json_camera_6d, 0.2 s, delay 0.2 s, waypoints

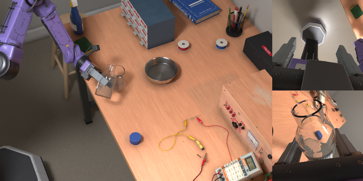R -118 -30 1887, 75 61 -24, -22 -12 -97, 71. L -568 -559 1843, 2 64 76, 94 26 -24, 94. Camera 1551, -2 -64 -76
{"right": {"position": [-0.118, -0.030, 1.887], "rotation": [0.618, -0.784, -0.047, -0.221, -0.116, -0.968], "gripper": 0.071}, "left": {"position": [-0.568, -0.559, 1.843], "rotation": [0.353, -0.720, 0.597, 0.935, 0.256, -0.244], "gripper": 0.094}}

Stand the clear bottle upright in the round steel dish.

{"right": {"position": [-0.119, -0.027, 1.886], "rotation": [0.608, -0.785, -0.118, -0.244, -0.043, -0.969], "gripper": 0.063}, "left": {"position": [-0.569, -0.559, 1.843], "rotation": [0.353, -0.721, 0.597, 0.935, 0.256, -0.244], "gripper": 0.094}}
